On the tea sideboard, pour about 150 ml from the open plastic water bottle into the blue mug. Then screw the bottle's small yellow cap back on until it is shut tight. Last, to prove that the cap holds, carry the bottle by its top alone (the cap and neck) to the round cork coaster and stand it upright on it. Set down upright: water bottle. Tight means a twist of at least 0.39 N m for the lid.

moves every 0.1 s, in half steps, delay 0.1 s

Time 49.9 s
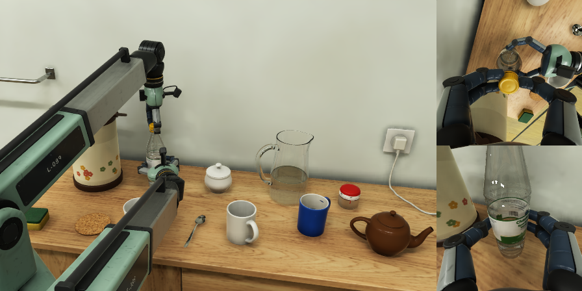C528 R453674549470521593595500531052t500465645i512535646m488535646e468654468 L453645551500600500507500400020t500520628i512485630m488481630e444589527

L500504498500630500500
L500506498498630500500
L498506498498632500500
L498504498500630500500
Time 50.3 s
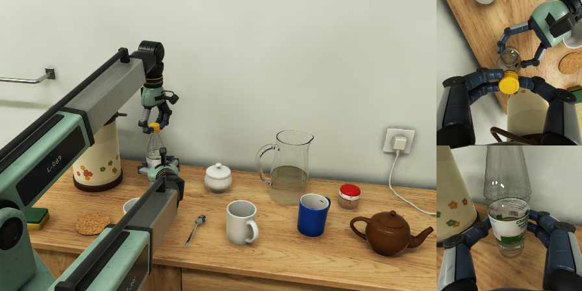C528 R453674549470522593595500531052t500465645i512535646m488535646e468654468 L452645550500600500436500423020t500520628i512485630m488481630e444589527

L498504498500628500500
L498506500500624500500
L498506500500614502500
L500504500500602502500
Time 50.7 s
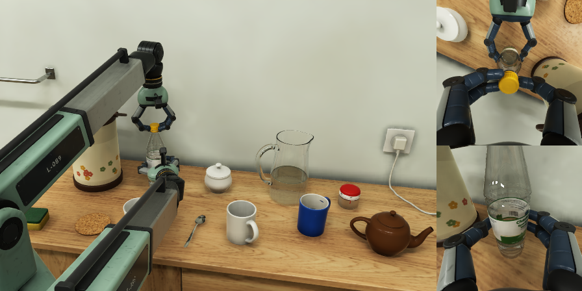C528 R453674549470522593595500531052t500465645i512535646m488535646e468654468 L452646550500600500402500478020t500520628i512485629m488481630e443589527

L500504500500586500500
L500504500500574500500
L500504500500562500500
L500504500500552502500
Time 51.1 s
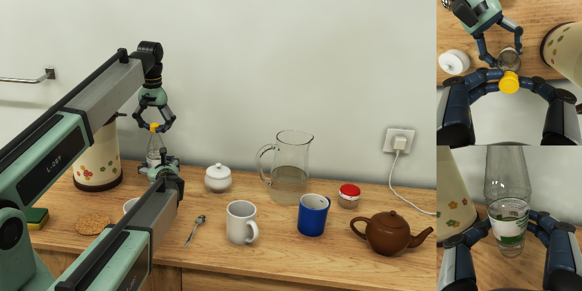C528 R453674549470521593595501531052t500465645i512535646m488535646e468654468 L452646550500600500405500532020t500520628i512485629m488481630e443589527

L500504500500540502500
L502502500500530500500
L502502500500518500500
hold
